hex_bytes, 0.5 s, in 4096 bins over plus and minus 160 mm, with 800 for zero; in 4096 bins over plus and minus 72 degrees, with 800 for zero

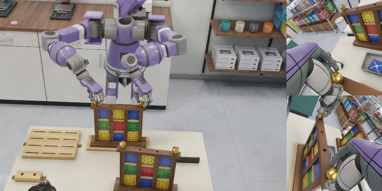R -191 1074 1444, 0 100 0, 85 0 -52, 30, tips 15 24 124, 24 69 126, 7 69 125, -10 40 66. L 41 1074 1444, 0 100 0, -77 0 64, 31, tips 15 -24 124, 24 -70 126, 6 -70 125, -10 -40 66. Base. Camera 1367, 3 58 81, 100 -5 0

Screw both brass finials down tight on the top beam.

7FE8008058077FD9C9EEB80D8B57D37F17877E67FA7917E38007FE7E77FE7FB7FC8018029D7EE78107197BC7EB8767E18058627DE8007FF7E2800800800
